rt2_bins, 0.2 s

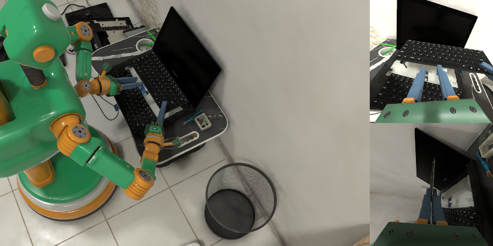R 414 -71 401, 65 76 -7, 5 -13 -99, 3. L 373 78 384, 89 2 -46, 17 -94 30, 30. Camera 78 -690 1649, 26 37 -89, 87 -48 6

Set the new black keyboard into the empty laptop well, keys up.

0 127 97 149 104 138 115 255 113 124 120 93 127 142 159
